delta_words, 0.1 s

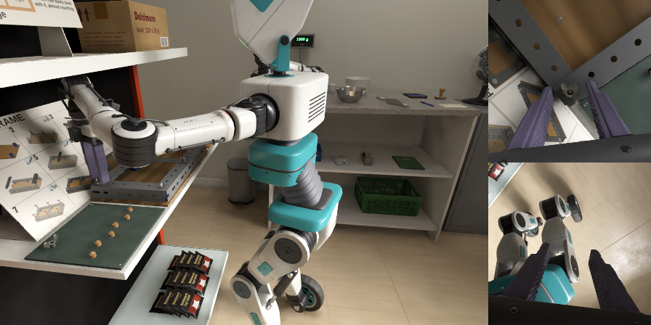R 124 328 1302, 15 96 -25, 86 0 50, 56. L -436 369 751, 0 100 0, 80 0 -60, 48. Base. Camera 435, -1 40 92, 100 1 0

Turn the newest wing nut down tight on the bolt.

R right 0 L right 0 ccw 28
